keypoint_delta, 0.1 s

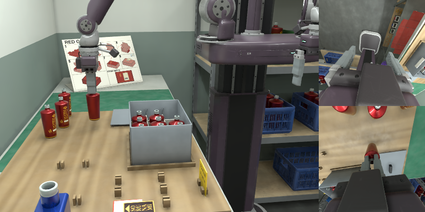R -241 292 1024, -1 100 0, -11 0 99, 15. L 433 206 811, 0 100 0, -99 0 -12, 94. Base. Camera 1277, 0 33 94, 100 0 0

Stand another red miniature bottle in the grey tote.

R522451494499501514503501485 L501500500500500500500500500 B500500500
